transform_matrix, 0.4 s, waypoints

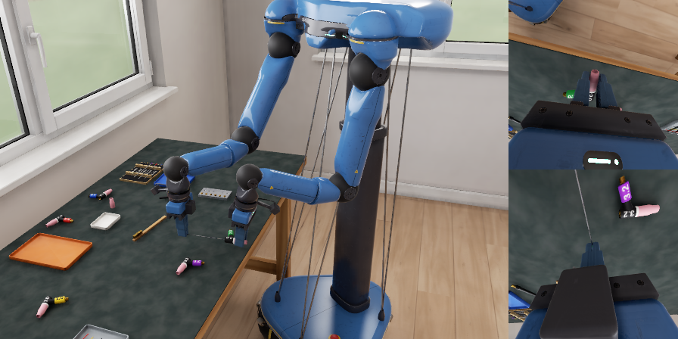R 596 -23 68, 0 -1 -100, 73 68 0, 1. L 465 119 68, 11 -11 -99, 73 68 0, 18. Base. Camera 1024 1186 897, -45 -78 -44, -86 51 -3
right matrix: -0.678 0.735 0.001 0.596 0.735 0.678 -0.005 -0.023 -0.005 -0.003 -1.000 0.068; gripper: 0.001
left matrix: -0.673 0.732 0.105 0.465 0.723 0.682 -0.112 0.119 -0.154 0.000 -0.988 0.068; gripper: 0.018
base: 0.000 0.000 0.000

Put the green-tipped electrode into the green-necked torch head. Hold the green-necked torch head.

right matrix: -0.678 0.735 0.000 0.585 0.735 0.678 -0.006 -0.012 -0.004 -0.004 -1.000 0.068; gripper: 0.000
left matrix: -0.673 0.732 0.106 0.465 0.723 0.682 -0.113 0.119 -0.155 0.000 -0.988 0.069; gripper: 0.000
